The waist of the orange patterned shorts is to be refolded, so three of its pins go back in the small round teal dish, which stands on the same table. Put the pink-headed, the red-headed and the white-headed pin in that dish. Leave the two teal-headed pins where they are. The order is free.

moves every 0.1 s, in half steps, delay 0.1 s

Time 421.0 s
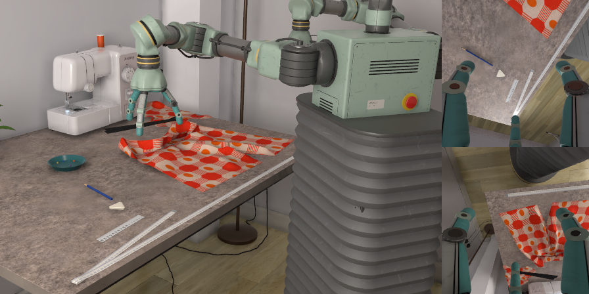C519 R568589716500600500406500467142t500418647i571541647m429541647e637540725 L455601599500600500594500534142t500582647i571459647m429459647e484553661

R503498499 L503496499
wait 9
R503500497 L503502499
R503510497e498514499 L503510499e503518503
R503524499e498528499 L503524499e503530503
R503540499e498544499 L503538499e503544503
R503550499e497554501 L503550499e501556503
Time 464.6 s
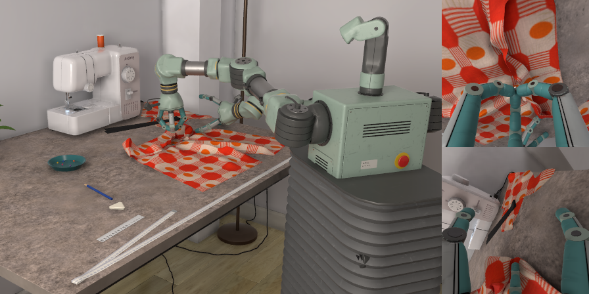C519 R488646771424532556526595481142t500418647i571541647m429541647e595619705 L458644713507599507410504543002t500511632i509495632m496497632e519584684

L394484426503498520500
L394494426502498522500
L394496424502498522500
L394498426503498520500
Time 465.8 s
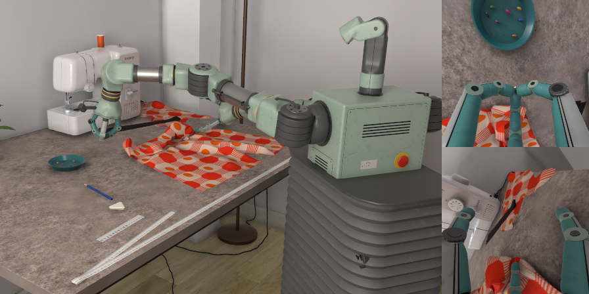C519 R488646771424533556526595481142t500418647i571541647m429541647e596619705 L402641677475596511413472540002t500511632i509495632m496498632e487586663

L397510428503498525500i496502498m504502498
L407530436503500520500t500497499m504502497
L422552446503500514500
Rm502508498 L450566463
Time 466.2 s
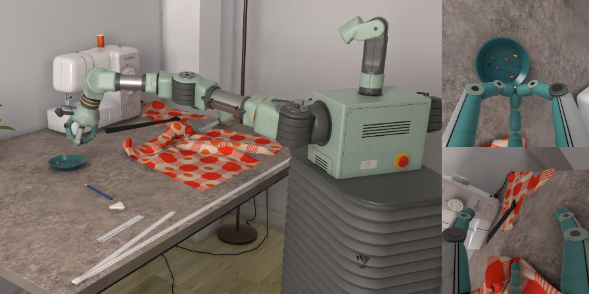C519 R488646771424533556526595481142t500418647i571541647m429541647e596619705 L384643665463592512416461539001t500511632i508495632m496498632e476591650

L476564480502500505500t500497498i496503497
L494542493
hold
hold
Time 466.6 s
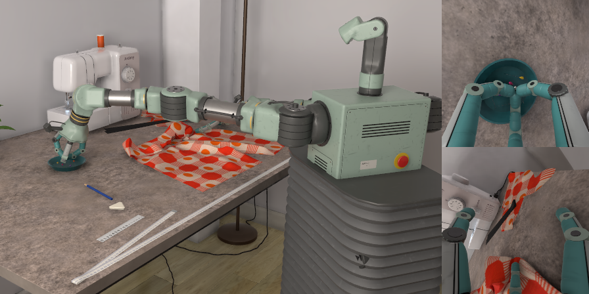C519 R488646771424533556526595481142t500418647i571541647m429541646e596619705 L376653660460591513418458538001t500511632i508495632m496498632e470599641

Rm501507499
hold
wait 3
L507496498
Rm501507500
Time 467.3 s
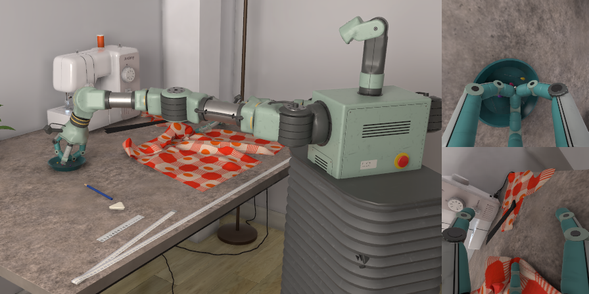C519 R488646771424533556526595481142t500418647i571541647m429541646e596619705 L376654660459590514418457538001t500511632i508495632m496498632e470599641

Ri499506499
hold
hold
Rm501508498
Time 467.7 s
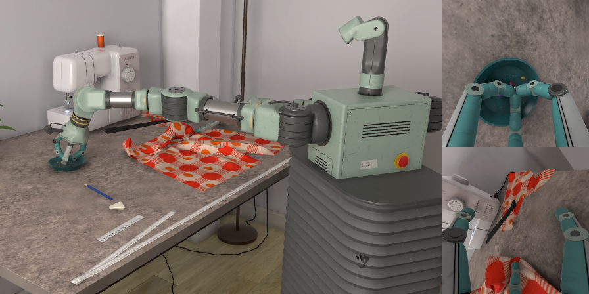C519 R488646771424533556526595481142t500418647i571541647m429541647e596619705 L377654660460590514418458538001t500511632i508495632m496498632e470599641

Ri499506498
hold
Rm501508498 Lt500498499i498502498m502501498
Rm501508498 L505494498t500499500i499500500m501500500
Lt500502500i501499500m499499500
Ri499506500m501508498 Lt500503500i503499500m497499500
L504480500t500505500i504498500m496498500
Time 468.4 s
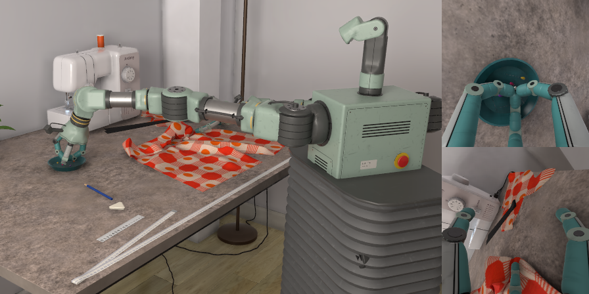C519 R488646771424532556526595481142t500418647i571541646m429541647e596619705 L377654660460590514418458538002t500511632i509495633m495497633e471599642

L506450500t500505500i505497500m491495500
L512420503m492495500
Ri500506499 L524406509
Rm501508498 L540406520
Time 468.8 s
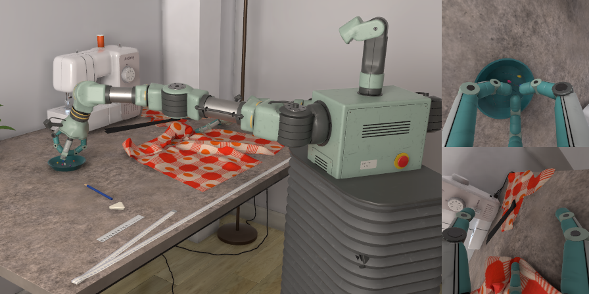C519 R488646771424533556526595481142t500418647i571541647m429541647e596619705 L377648660460590514418457538015t500517632i513492632m488493632e471595642

L557416529i501500500
L559434530
L543460521
Rm500507498 L522482509
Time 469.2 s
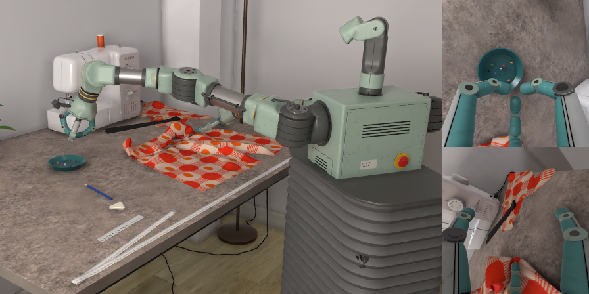C519 R488646771424533556526595481142t500418647i571541647m429541646e596619705 L384634665459590514418457538018t500517632i515492632m485492632e479585653

hold
hold
Ri500506498
Rm500507499
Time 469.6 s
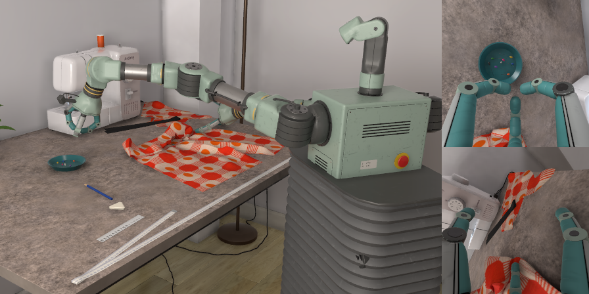C519 R488646771424533556526595481142t500418647i571541647m429541646e596619705 L387632666459590514418457538018t500517632i515492632m485492632e481584655

hold
hold
L500498500
hold
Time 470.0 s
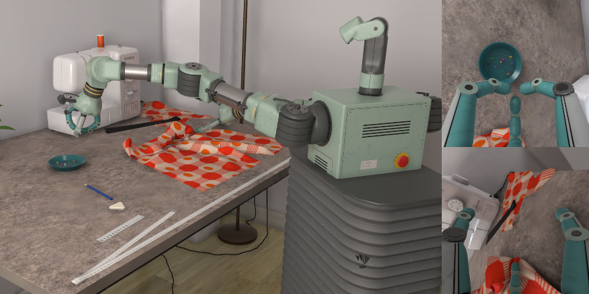C519 R488646771424533556526595481142t500418647i571541647m429541646e596619705 L387632666459590514418457538018t500517632i515492632m485492632e481584655

hold
hold
hold
hold
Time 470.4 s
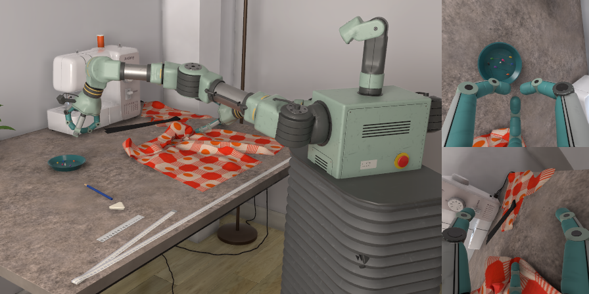C519 R488646771424533556526595481142t500418647i571541647m429541646e596619705 L386632666460590514418458538018t500517632i515492632m485492632e481584655

Lt500504504i504498504m496498504
Lt500520513i518490513m482490513
Lt500541517i538478517m462478517
Lt500552510i547473510m453473510
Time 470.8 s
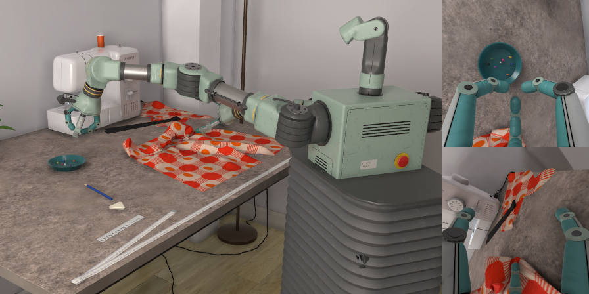C519 R488646771424532556526595481142t500418647i571541647m429541646e596619705 L386632666459590514418457538030t500523638i520489638m480489638e481584655

Lt500543501i539477501m461477501
Ri501506499 Lt500526497
hold
hold
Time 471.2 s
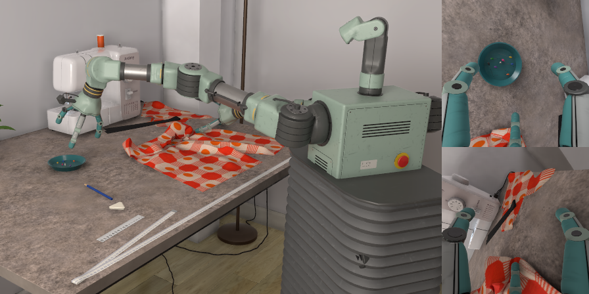C519 R488646771424532556526595481142t500418647i571541647m429541646e596619705 L386632666459590514418457538141t500578648i568461648m432461648e481584655

hold
Ri501506498m500508499
hold
L511496504499502497500t500492500i494503500m506504500
L532498517496506494500t500488500i490506500m510506500e516490515
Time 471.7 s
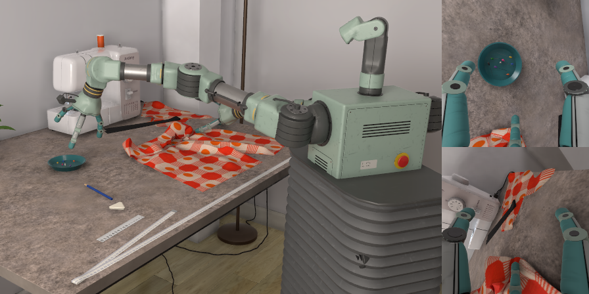C519 R488646771424533556526595481142t500418647i571541647m429541647e596619705 L386632666459590514418457538142t500582647i571459647m430459647e481584655

L551498529495510491500t500489500i491505500m510506500
Ri501506498m499508498 L565498536494512489500t500492499i491505499m509505499
Ri501506497 L569498538492512488500t500494499i491505499m509505499
Rm499508497 L568500540492512486500t500495500i491505500m510506500
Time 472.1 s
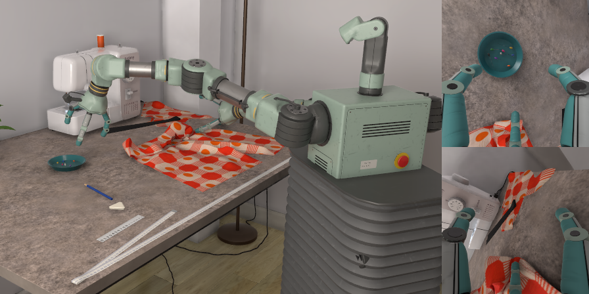C519 R488646771424533556526595481142t500418647i571541647m429541648e596619705 L393632670464592513418462543121t500569647i559466647m441466647e485581659

L566500539492514486500t500494500i490506500m511506500
Ri502506498 L567500537492514486500t500493500i489506500m511506500
L567500537492514486500t500492500i490506500m510506500
L569500538492514488500t500492500i490506500m510506500
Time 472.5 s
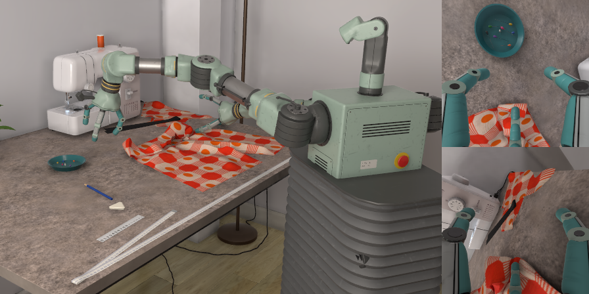C519 R488646771424532556526595481142t500418647i571541646m429541647e596619705 L404632676472595512419470551097t500561647i547473647m454473646e491579665

Ri502506499m499508497 L568500540492514488500t500492500i490506500m510506500
L569500538492512486500t500491500i490506500m510506500
L567500537492512486500t500491500i490506500m510506500
L567500537492512486500t500488500i489506500m510506500
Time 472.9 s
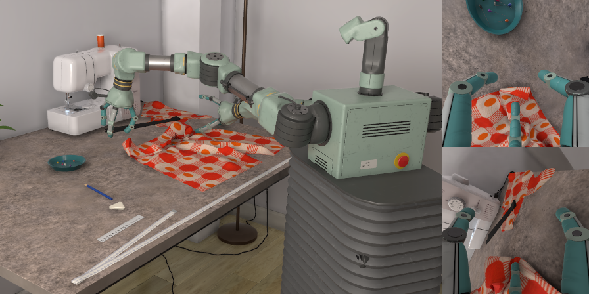C519 R488646771424532556526595481142t500418647i571541646m429541646e596619705 L415633683479597509422478558072t500551647i536479647m465480647e498578671

L566500539492514488500t500488500i490506500m509505500
Ri501506498 L566500539492514488500t500488500i495503500m504502500
Rm499508498 L566500539492514486500t500488500i496502500m503502500
L567500537492514486500t500498499i496502499m503502499
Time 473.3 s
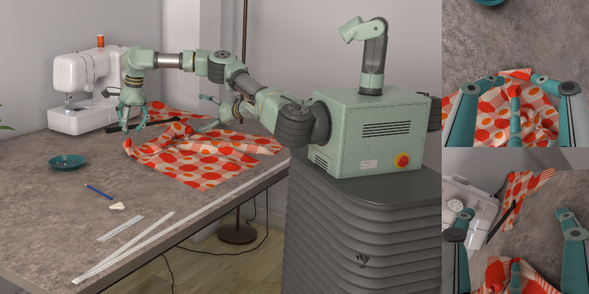C519 R488646771424532556526595481142t500418647i571541647m429541646e595619705 L426633689487599506425486565046t500537647i525486647m476486647e504577675

L567502537491516484500t500493497i488507495m512507495
L566504539491518484500t500497500i499501500m501500500
L563512536492514486500t500491498i493504497m507504497
L554526532495510491500t500502501i506497502m494497502
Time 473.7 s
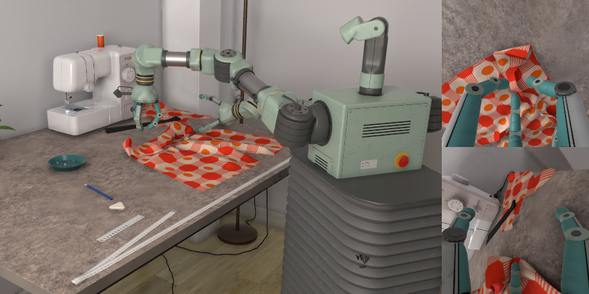C519 R488646771424532556526595481142t500418647i571541647m429541646e595619705 L438634696496600502430496572030t500528645i517490644m483490644e509577677

L543532523t500500501
L525524512
Rm499508499
Lm499499501
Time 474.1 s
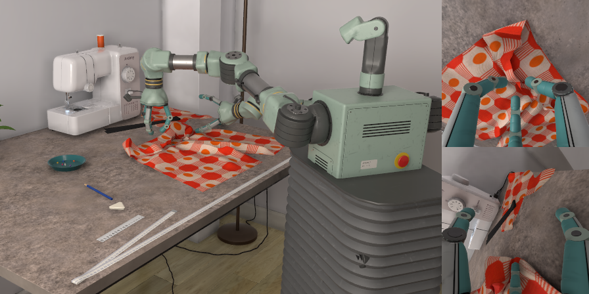C519 R488646771424532556526595481142t500418647i571541647m429541646e595619705 L445639700500600500434500575036t500527646i522488646m478488646e513579681

Ri502506498
hold
Rm499508497 L503502499
L508532497500496500500
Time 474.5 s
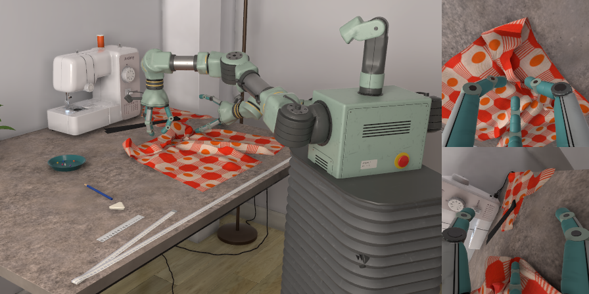C519 R488646771424532556526595481142t500418647i571541647m429541648e596619705 L446639700500600500434500575037t500527646i523487646m477487647e514579681

L515570495500494500500
Rm498508497 L516586491500494500500
L514576491
L510546491
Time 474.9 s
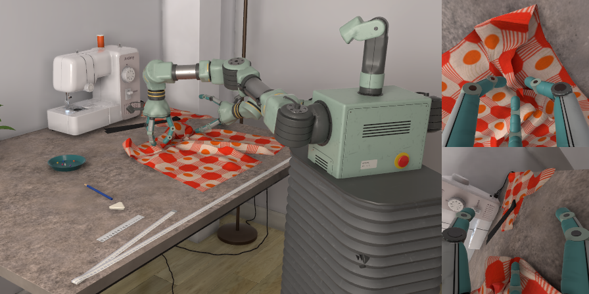C519 R488646771424532556526595481142t500418647i571541647m429541647e596619705 L447650699500600500431500573037t500527646i523487646m477487647e515584683

L506522496
Rm498508497
hold
L503498499
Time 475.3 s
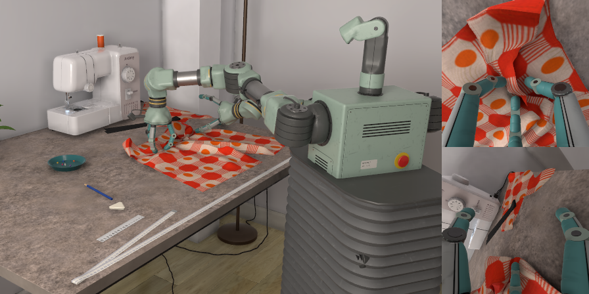C519 R488646771424532556526595481142t500418647i571541647m429541647e596619705 L448654699500600500431500573037t500527646i523487646m477487647e517588684

hold
hold
hold
Lt500496500i497501500m504502500
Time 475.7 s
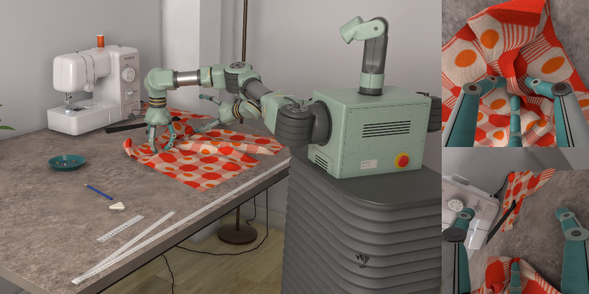C519 R488646771424532556526595481142t500418647i571541647m429541646e595619705 L448654699500600500431500573037t500527646i523487646m477487647e517588684

L503496499500498500500i496502500m505503500
Lt500496500
Lt500496500i496502500m505503500
Lt500496500i496502500m505503500
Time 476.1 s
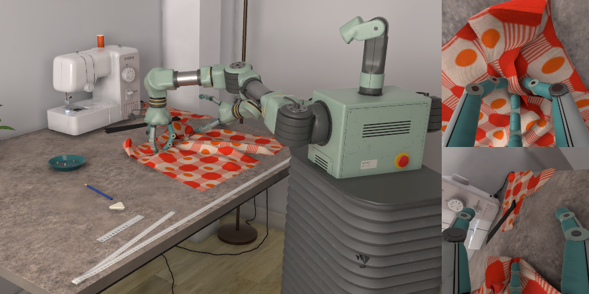C519 R488646771424532556526595481142t500418647i571541647m429541646e595619705 L448654698500600500431500572029t500523646i519489646m481489647e517588684

Lt500496500m505503499
Lt500496500i496502500m505503499
Lt500496500i496502500m505503500
Lt500496500i496502500
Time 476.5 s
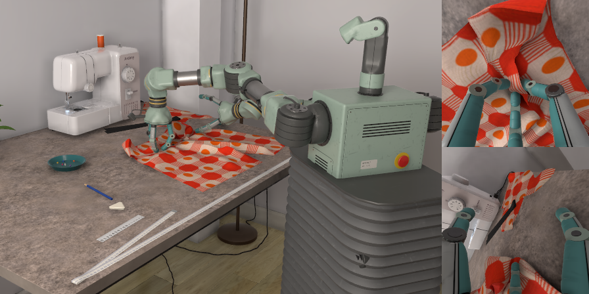C519 R488646771424532556526595481142t500418647i571541647m429541646e595619705 L448654698500600500431500572018t500517646i515491646m487492646e517588684

Lt500496500i496503500m504502500
Lt500496500i496503500m505503500
Lt500496500i496503500m505503500
L501492498t500496500i495502500m505503500
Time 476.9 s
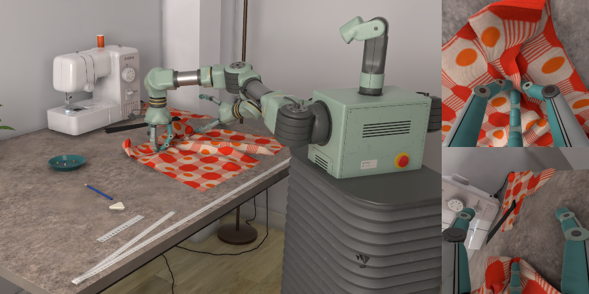C519 R488646771424532556526595481142t500418647i571541647m429541646e595619705 L448654699500600500431500572008t500513646i511494647m491495647e517588684

L501476498t500495500i495502500m505503499
L500458500502500501500t500495500i495503500m506503499
L502446501502502501500t500494500i495503500m507504499
L503444499t500495499i494504499
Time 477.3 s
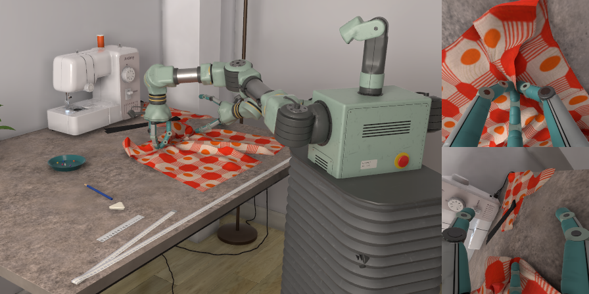C519 R488646771424533556526595481142t500418647i571541647m429541646e595619705 L448650699500600500431500572002t500510648i507495648m493495649e517586684

Rm498508498 L503444499t500498498i493505498m503503497
L501450498t500489495i489507493m513509492
L501466498t500480489i479513484m523514483
L501482498t500473484i472517475m531519474
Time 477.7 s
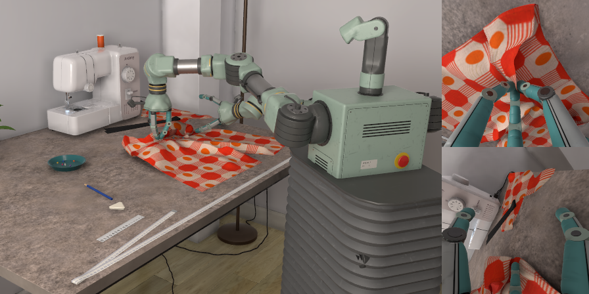C519 R488646771424532556526595481142t500418647i571541647m429541647e596619705 L448642699500600501431500573000t500510648i506496649m494496649e517580683

Li471518475
hold
Rm497508497 Li472518475
hold
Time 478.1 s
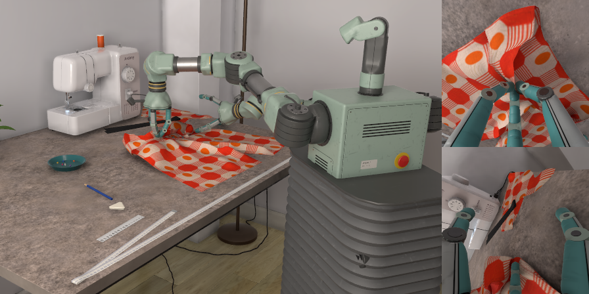C519 R488646771424532556526595481142t500418647i571541647m429541647e596619705 L448641698500600500431500573000t500509648i505495648m495495649e517579682

hold
hold
Ri502507498m497508496
hold
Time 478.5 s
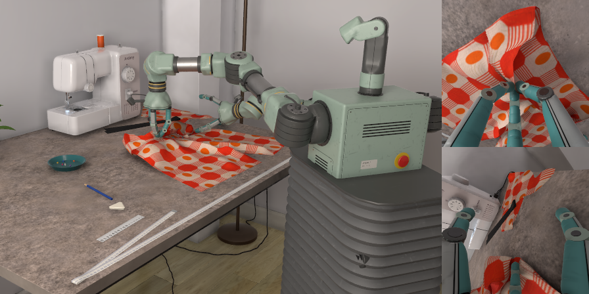C519 R488646771424533556526595481142t500418647i571541647m429541647e596619705 L448641698500600500431500573000t500509648i505495648m495495649e517579682

hold
hold
hold
hold
